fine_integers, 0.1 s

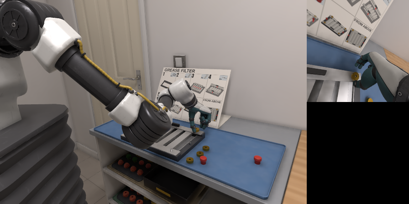R 420 -554 898, -1 1 -100, 63 -78 -1, 41, tips 5 15 124, 23 72 125, 6 72 125, -10 40 66, -21 39 60. Base. Camera -396 -511 1284, 94 18 -30, 16 -98 -7
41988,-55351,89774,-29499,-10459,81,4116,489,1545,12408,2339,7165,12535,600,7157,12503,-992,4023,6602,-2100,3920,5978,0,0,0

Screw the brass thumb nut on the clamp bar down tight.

41996,-54570,89932,-29880,-10594,-186,3446,1689,2245,12408,2392,7196,12559,642,7120,12531,-1004,3991,6519,-2069,3921,5995,18,20,11
